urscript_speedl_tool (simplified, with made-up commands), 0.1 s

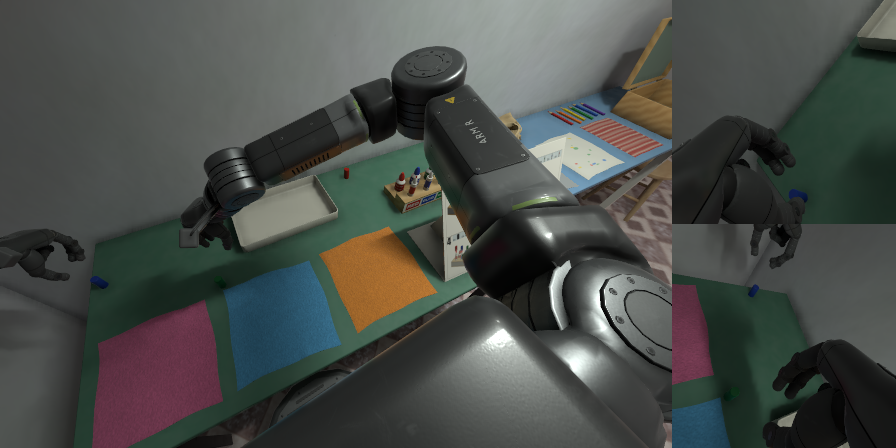R -251 457 307, 0 100 0, -95 0 32, 32, tips 15 23 125, 24 70 126, 6 70 125, -10 40 66, -21 39 59. L -573 496 272, 0 100 1, 9 1 -100, 30, tips 15 -24 124, 24 -70 126, 7 -69 126, -10 -40 66, -21 -39 59. Base. Head -30 52. Camera 678, 0 79 62, 100 0 0

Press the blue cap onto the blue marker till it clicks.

right: speedl(in_tool([0.000, 0.000, 0.000, 0.00, 0.00, 0.00]), a=5)
right: rq_move(169)
right: set_thumb([0.000, 0.000, 0.000])
right: set_index([0.000, 0.000, 0.000])
right: set_middle([0.000, 0.000, 0.000])
right: set_ring([0.000, 0.000, 0.000])
right: set_little([0.000, 0.000, 0.000])
left: speedl(in_tool([0.000, 0.000, 0.000, 0.00, 0.00, 0.00]), a=5)
left: rq_move(174)
left: set_thumb([0.000, 0.000, 0.000])
left: set_index([0.000, 0.000, 0.000])
left: set_middle([0.000, 0.000, 0.000])
left: set_ring([0.000, 0.000, 0.000])
left: set_little([0.000, 0.000, 0.000])
set_base([0.051, 0.169, -0.12])
set_head([0.00, 0.00])
